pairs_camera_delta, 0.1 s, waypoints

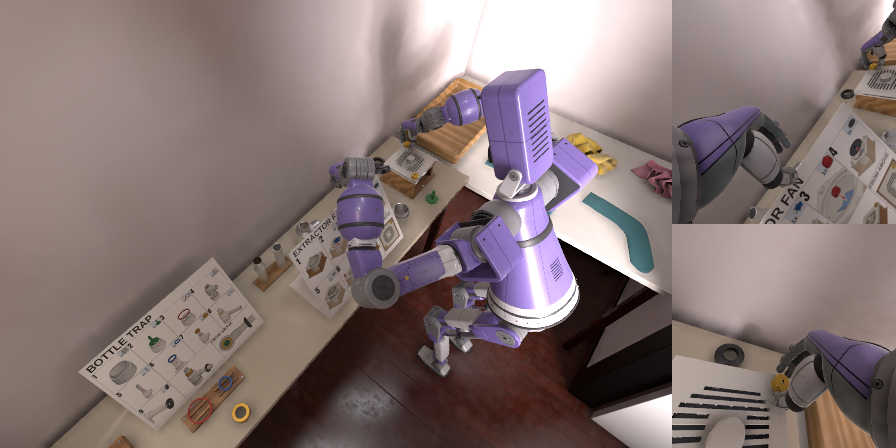R 290 -331 1591, 3 57 82, -48 -71 51, 29, tips 15 25 124, 24 68 125, 7 69 125, -10 41 64. L 30 -105 1182, 2 57 82, 42 75 -52, 33, tips 15 -23 124, 24 -71 126, 7 -71 125, -10 -40 66. Base. Camera 2097, -2 -57 -82

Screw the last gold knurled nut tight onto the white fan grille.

R: position x=+0 y=+0 z=-1 rotation rx=-1.0 ry=-23.5 rz=-33.1 grip=-1 thumb thumb_x=+0 thumb_y=-1 thumb_z=+0 index index_x=+0 index_y=+0 index_z=+0 middle middle_x=+0 middle_y=+0 middle_z=+0 ring ring_x=+0 ring_y=+0 ring_z=+2 | L: position x=+0 y=-1 z=-1 rotation rx=+0.0 ry=+0.1 rz=+0.5 grip=-1 thumb thumb_x=+1 thumb_y=+0 thumb_z=+0 index index_x=+0 index_y=+1 index_z=+0 middle middle_x=-1 middle_y=+0 middle_z=+0 ring ring_x=+0 ring_y=+0 ring_z=+0 | base forward=+0 left=+1 turn_left=+0.0
